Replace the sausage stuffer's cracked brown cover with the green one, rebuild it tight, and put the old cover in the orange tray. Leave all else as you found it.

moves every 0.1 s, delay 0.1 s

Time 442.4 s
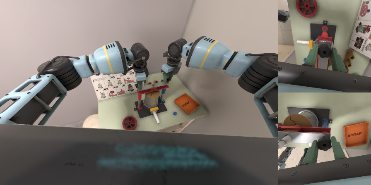C551 R547607362500600500584500554032e596545303 L501608348500600500485500599032e432554314

R501493501500502500500 L498492499500502500500
R504492503500508500500 L490494498500504500500
R508496505500516500500 L481502496500506500500
R515504510500523500500 L469515494500507500500
R522511514500528500500 L462526492500508500500
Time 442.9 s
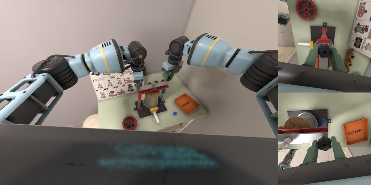C551 R549605363500600500590500543032e596543303 L497606347500600500490500600032e427554313

R527520518500529500500 L460536491499508500500
R530526519500527500500 L463543492500507500500
R530534519500525500500 L466549492500505500500
R528539518500522499500e488519504 L471552493500504500500
R526544517500518499500e482522505 L476554495500503500500e486520489
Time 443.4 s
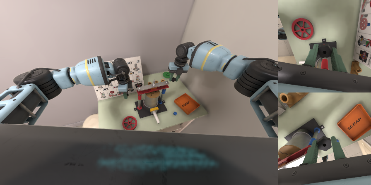C551 R565619373499600499599501490032e593553303 L476628342500600500504500600032e407566305

R523546515501515500500e475527505 L481554496500502501500
R516538511501510500500e476523503 L488542498
R509526506501506500500 L494528499
R506522504500504500500 L496523499500501500500
R506519505500503500500 L497521499
